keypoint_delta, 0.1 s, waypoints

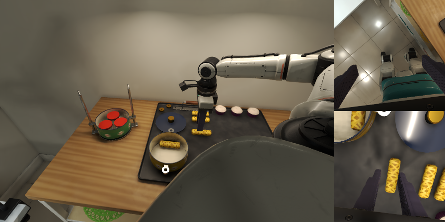R 141 482 496, 0 100 0, 9 0 100, 34. L -250 85 20, 0 100 0, 61 0 79, 128. Base. Head -53 39. Camera 554, 0 63 77, 100 0 0

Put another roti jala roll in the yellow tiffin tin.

R517509510499501499499501499 L500500500 B500500500 E504499
